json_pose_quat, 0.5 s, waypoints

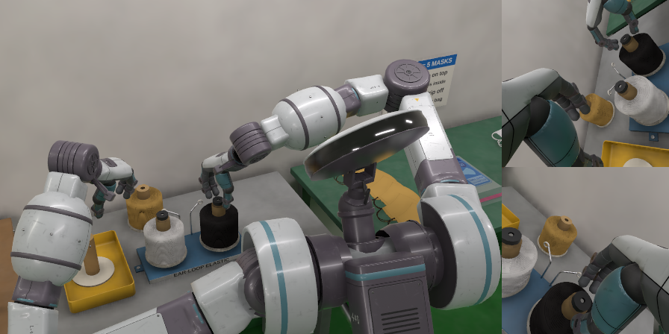R 564 223 178, 1 -1 -100, 91 42 0, 44, tips 21 25 153, 33 90 154, 9 90 154. L 501 504 256, 26 18 -95, -73 68 -7, 71, tips 21 -12 153, 33 -103 155, 9 -103 155. Camera -695 423 1119, 81 -19 -55, -22 -97 0
{"right": {"position": [0.564, 0.223, 0.178], "rotation": [0.005, 0.539, 0.843, 0.000], "gripper": 0.044, "thumb": [0.021, 0.025, 0.153], "index": [0.033, 0.090, 0.154], "middle": [0.009, 0.090, 0.154]}, "left": {"position": [0.501, 0.504, 0.256], "rotation": [0.158, -0.399, 0.903, 0.030], "gripper": 0.071, "thumb": [0.021, -0.012, 0.153], "index": [0.033, -0.103, 0.155], "middle": [0.009, -0.103, 0.155]}}

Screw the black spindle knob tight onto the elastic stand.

{"right": {"position": [0.563, 0.223, 0.177], "rotation": [0.001, 0.535, 0.845, 0.001], "gripper": 0.043, "thumb": [0.021, 0.028, 0.153], "index": [0.033, 0.089, 0.154], "middle": [0.009, 0.089, 0.154]}, "left": {"position": [0.500, 0.505, 0.255], "thumb": [0.021, -0.013, 0.153], "index": [0.033, -0.104, 0.155], "middle": [0.009, -0.104, 0.155]}}
